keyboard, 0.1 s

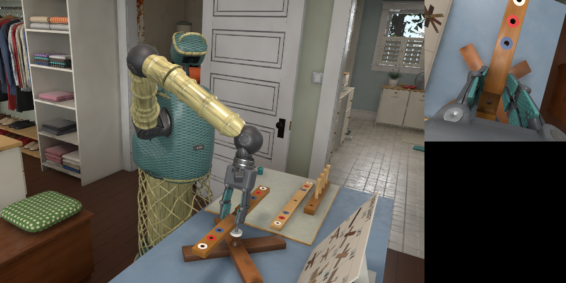R 86 519 886, -16 95 -26, -87 0 50, 40. Base. Camera 669, 1 31 95, 100 -5 0

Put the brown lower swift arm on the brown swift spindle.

> f2 x10
